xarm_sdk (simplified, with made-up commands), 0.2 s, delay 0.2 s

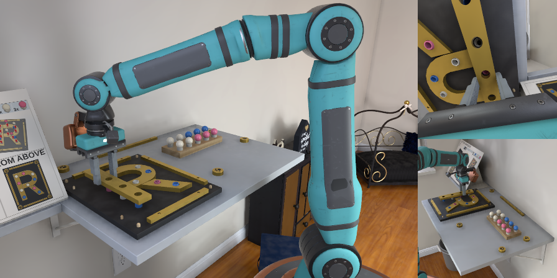R 577 318 50, 0 0 -100, 15 99 0, 37. Camera -68 849 437, 50 -80 -33, -85 -53 1
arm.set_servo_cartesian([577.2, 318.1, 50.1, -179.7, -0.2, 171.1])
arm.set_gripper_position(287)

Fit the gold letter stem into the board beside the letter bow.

arm.set_servo_cartesian([577.2, 317.7, 35.6, -179.7, -0.2, 171.1])
arm.set_gripper_position(210)
